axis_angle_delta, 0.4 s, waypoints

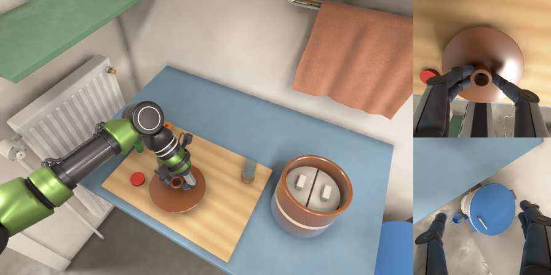R 667 -323 98, 42 25 -87, 91 -13 40, 126, tips 0 -75 146, 12 74 147, -12 74 147. L 445 209 54, -2 3 -100, 34 -94 -3, 28, tips 0 23 144, 12 -22 146, -12 -22 146. Camera 294 -114 696, 38 48 -79, 77 -64 -2

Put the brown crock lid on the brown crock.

right position: 0.0 0.0 0.0; thumb: 0.0 0.0 0.0; index: 0.0 0.0 0.0; middle: 0.0 0.0 0.0
left position: 6.6 -8.2 12.4; rotation: -0.01 -0.10 -1.00 4.6; gripper: 1.3; thumb: 0.0 -3.2 -1.6; index: 0.0 2.5 -1.0; middle: 0.0 2.6 -1.1
